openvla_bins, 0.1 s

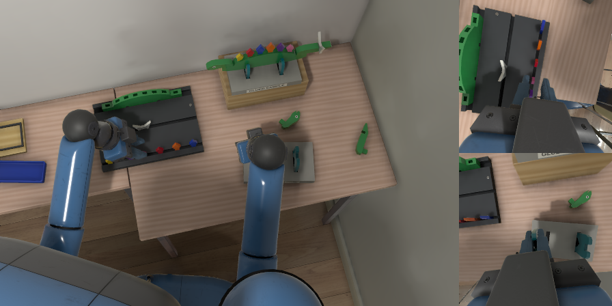R 56 -19 1305, -11 -8 99, 96 -25 9, 11. L -230 -12 1323, 41 20 89, 21 93 -31, 26. Base. Camera 1336, 1 -32 -95

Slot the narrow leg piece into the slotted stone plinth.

134 131 130 128 131 139 0 128 128 128 128 128 128 72 128 128 128
